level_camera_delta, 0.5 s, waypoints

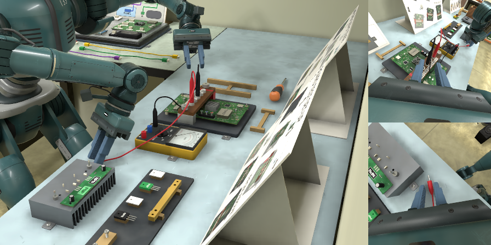R -210 587 965, -42 86 -31, -59 0 81, 22. L 32 476 1309, 10 50 -86, -99 0 -11, 28. Base. Camera 1413, 0 46 89, 100 0 0

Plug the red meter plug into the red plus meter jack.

R493515494 L500500500
